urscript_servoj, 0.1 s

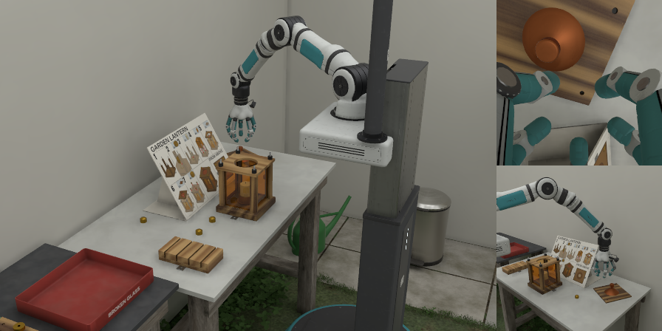R joints 28 65 69 0 46 -148, 638 -308 135, 0 1 -100, -50 87 1, 57, tips 0 -40 147, 34 -11 147, 21 28 147, -20 28 147, -33 -11 147. Torso joints 839. Base. Camera -481 1839 1073, 41 -82 -41, -89 -45 -1
servoj([0.4934, 1.1354, 1.2004, 0.0086, 0.8115, -2.5903])
rq_move(163)
set_thumb([0.000, -0.040, 0.147])
set_index([0.034, -0.011, 0.147])
set_middle([0.021, 0.028, 0.147])
set_ring([-0.020, 0.028, 0.147])
set_little([-0.033, -0.011, 0.147])
set_torso([0.839])
set_base([0.000, 0.000, 0.0000])

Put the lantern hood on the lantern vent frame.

servoj([0.5208, 1.2692, 0.9821, 0.0106, 0.8857, -2.6796])
rq_move(183)
set_thumb([0.000, -0.035, 0.145])
set_index([0.025, -0.008, 0.144])
set_middle([0.015, 0.020, 0.144])
set_ring([-0.014, 0.021, 0.144])
set_little([-0.024, -0.008, 0.144])
set_base([0.000, 0.000, 0.0003])
